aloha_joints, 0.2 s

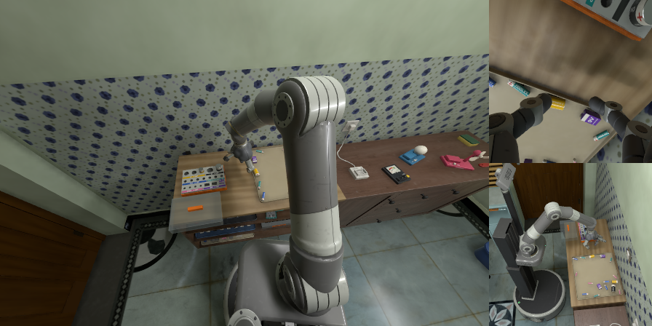R joints -14 33 14 105 -35 50 -7, 568 198 946, 9 -11 -99, 81 58 1, 54, tips 0 -39 176, 30 124 157, 0 37 178, -30 125 157. Torso joints 789. Base. Camera 15 162 1652, 62 4 -78, 7 -100 0
[-0.249, 0.569, 0.238, 1.839, -0.619, 0.874, -0.115, 0.35, 0.000, -0.039, 0.176, 0.030, 0.124, 0.157, 0.000, 0.037, 0.178, -0.030, 0.125, 0.157, 0.789, 0.000, 0.000, 0.000]

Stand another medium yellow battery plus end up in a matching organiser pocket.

[-0.260, 0.571, 0.167, 1.860, -0.633, 0.869, 0.001, 0.35, 0.000, -0.039, 0.176, 0.030, 0.124, 0.158, 0.000, 0.038, 0.178, -0.030, 0.124, 0.157, 0.789, 0.000, 0.000, 0.000]
